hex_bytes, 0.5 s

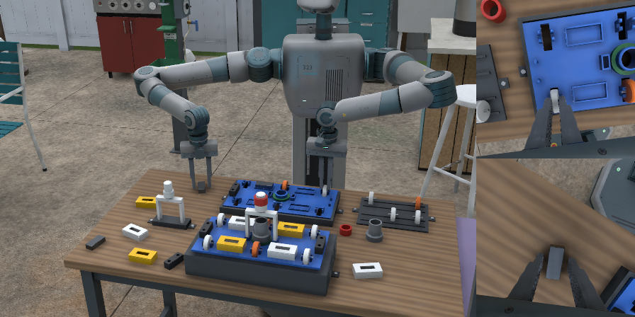R -166 972 1807, 0 100 0, 100 0 10, 44. L 264 931 1698, 0 100 0, -96 0 28, 13. Base. Camera 994, -2 44 90, 100 4 0

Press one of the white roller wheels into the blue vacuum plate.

7F37FB809800800800A7580B7F7730800800800FFF800800800
